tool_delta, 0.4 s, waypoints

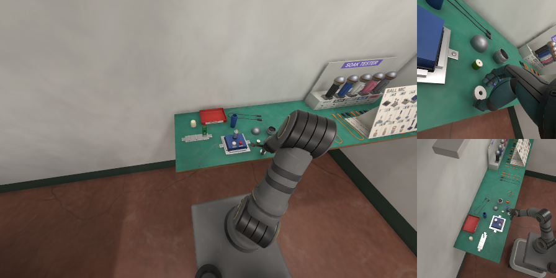R 322 672 460, 0 100 0, 50 0 86, 41, tips 12 13 104, 20 66 105, 6 67 105. Base. Camera 1470, 0 78 63, 100 0 0

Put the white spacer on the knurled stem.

R500500506500500500493t500506500i500495500m500495500 B500500500
